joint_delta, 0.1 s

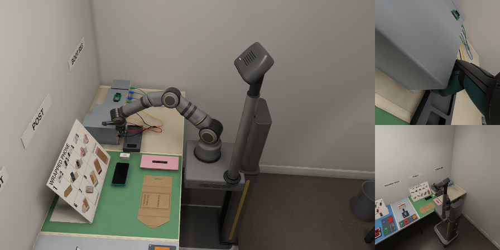R joints 21 51 19 75 -47 66 110, 545 -148 54, -3 17 -98, -10 -98 -17, 5, tips 10 29 104, 20 47 106, 5 47 106. Torso joints 588. Base. Camera 242 1213 1314, -4 -76 -65, -100 -2 8

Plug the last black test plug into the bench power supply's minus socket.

R491518500465501511493495t504518494i498492497m500491496 B500500500
